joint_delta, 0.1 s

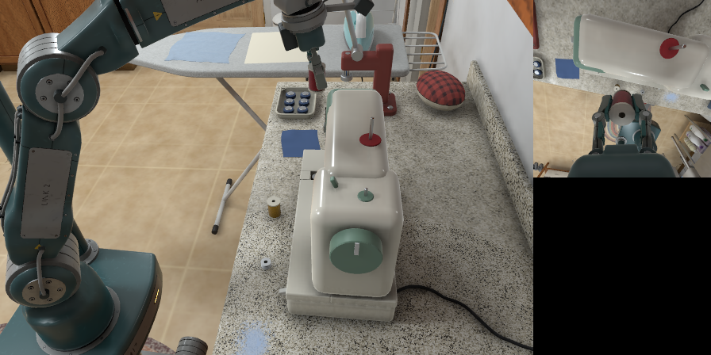R joints -31 18 62 -2 88 14, 484 275 360, 19 7 -98, 29 -96 -1, 28. Camera 544 -401 736, -18 73 -66, 98 17 -8

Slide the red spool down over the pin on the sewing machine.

R551552407509537433491
